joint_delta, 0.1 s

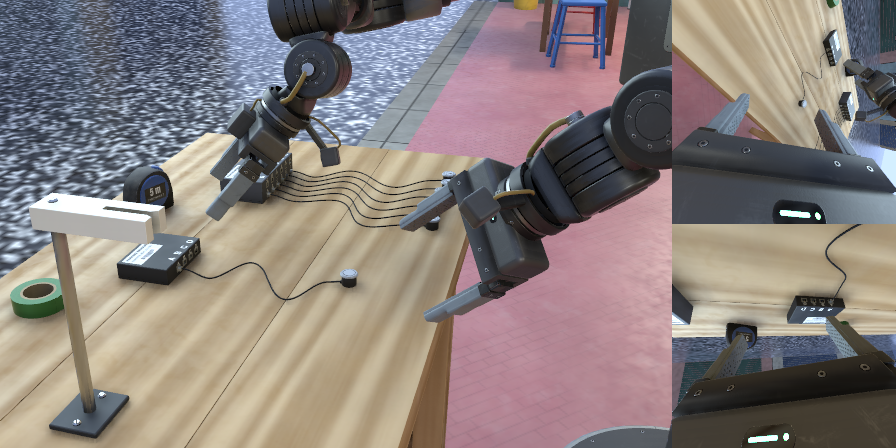R joints 76 31 -74 81 -83 -52 153, 700 -315 82, 58 -30 -76, 39 92 -6, 110. L joints 101 25 -125 102 -13 -10 -20, 606 28 102, 38 -63 -67, -20 -77 61, 92. Torso joints 698. Camera 1011 583 467, -43 -80 -42, -88 48 -1

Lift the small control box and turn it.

R528380482280519507540500 L454529498531568413245500
